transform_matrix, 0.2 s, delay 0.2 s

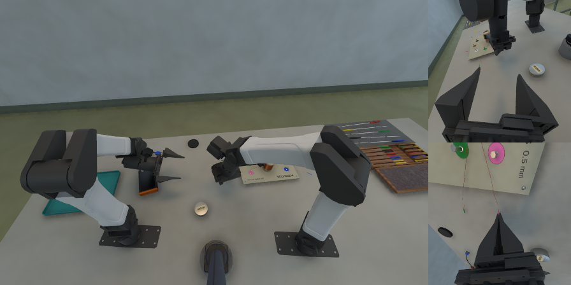R 303 -56 29, 20 17 -97, -89 -38 -25, 1. L 265 146 129, 6 -94 -33, -90 9 -42, 75. Camera -81 3 645, 68 3 -73, 4 -100 0
right matrix: 0.409 -0.890 0.200 0.303 -0.910 -0.380 0.167 -0.056 -0.073 -0.250 -0.965 0.029; gripper: 0.001
left matrix: -0.426 -0.902 0.063 0.265 -0.323 0.087 -0.942 0.146 0.845 -0.422 -0.328 0.129; gripper: 0.075

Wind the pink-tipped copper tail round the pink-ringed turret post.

right matrix: 0.412 -0.890 0.196 0.292 -0.908 -0.384 0.166 -0.060 -0.072 -0.246 -0.967 0.028; gripper: 0.000
left matrix: -0.426 -0.902 0.062 0.265 -0.322 0.088 -0.943 0.146 0.845 -0.422 -0.328 0.129
